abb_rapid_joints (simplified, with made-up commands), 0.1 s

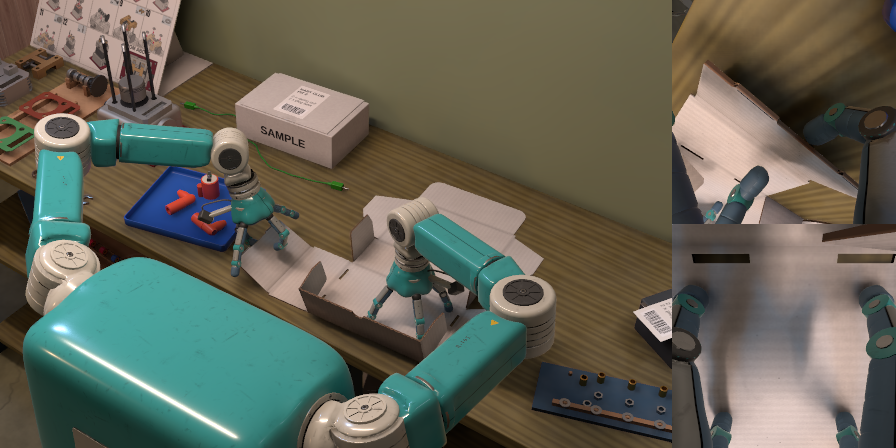R joints 89 34 -78 85 91 -84 -68, 495 -80 12, 0 0 -100, -73 69 0, 126, tips 0 -73 123, 73 0 123, 0 73 123, -73 0 123. L joints 82 68 -78 103 105 -65 -41, 479 223 34, 1 -32 -95, -1 95 -32, 38, tips 0 27 111, 96 0 108, 0 -25 111, -96 0 109. Torso joints 327. Base. Camera -624 -695 1296, 63 43 -64, 56 -83 -1
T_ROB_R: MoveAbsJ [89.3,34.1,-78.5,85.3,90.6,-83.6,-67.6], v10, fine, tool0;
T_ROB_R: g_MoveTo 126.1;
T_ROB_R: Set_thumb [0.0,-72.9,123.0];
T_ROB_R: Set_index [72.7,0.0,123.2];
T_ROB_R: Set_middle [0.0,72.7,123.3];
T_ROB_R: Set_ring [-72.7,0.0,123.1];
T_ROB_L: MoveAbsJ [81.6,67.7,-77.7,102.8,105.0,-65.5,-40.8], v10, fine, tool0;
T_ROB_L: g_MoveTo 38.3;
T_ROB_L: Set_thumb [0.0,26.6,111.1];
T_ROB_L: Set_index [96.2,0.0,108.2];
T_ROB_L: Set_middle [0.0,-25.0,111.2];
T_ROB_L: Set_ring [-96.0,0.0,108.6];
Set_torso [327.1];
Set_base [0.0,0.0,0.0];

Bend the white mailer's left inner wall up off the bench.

T_ROB_R: MoveAbsJ [88.2,33.6,-79.3,84.9,89.8,-82.6,-67.8], v100, fine, tool0;
T_ROB_R: g_MoveTo 116.8;
T_ROB_R: Set_thumb [0.0,-67.7,124.6];
T_ROB_R: Set_index [65.5,0.0,125.9];
T_ROB_R: Set_middle [0.0,65.2,125.8];
T_ROB_R: Set_ring [-68.7,0.0,124.3];
T_ROB_L: MoveAbsJ [81.8,67.5,-77.6,102.5,105.2,-65.7,-40.8], v20, fine, tool0;
T_ROB_L: g_MoveTo 29.4;
T_ROB_L: Set_thumb [0.0,22.5,111.1];
T_ROB_L: Set_index [96.3,0.0,108.0];
T_ROB_L: Set_middle [0.0,-20.1,111.2];
T_ROB_L: Set_ring [-95.8,0.0,108.7];
